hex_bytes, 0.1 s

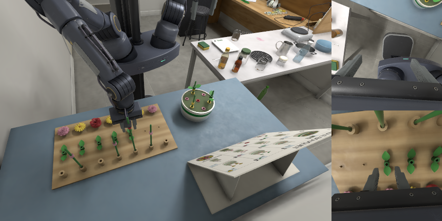R -120 566 377, 0 100 0, -93 0 -36, 35. L 192 281 839, 0 100 0, -81 0 -59, 110. Camera 632, 4 76 64, 100 -6 0

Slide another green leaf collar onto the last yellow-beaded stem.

80380088C800800800AED800800800800800800000
